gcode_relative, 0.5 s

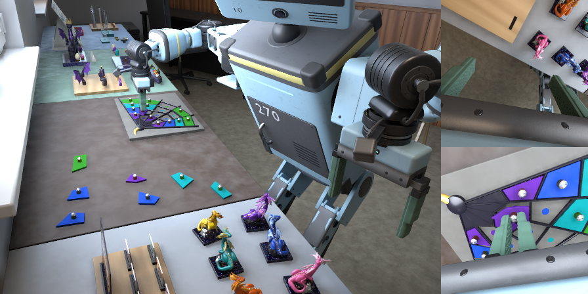R 258 -571 862, 0 1 -100, -30 -95 -1, 11. L 368 429 1049, 0 0 -100, 0 -100 0, 110. Base. Camera 834 655 1388, -55 -70 -46, -80 60 3

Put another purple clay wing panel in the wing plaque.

T1 G91 G1 X-2.2 Y-0.9 Z-8.0 A0.0 B0.0 C-0.2 S7.6
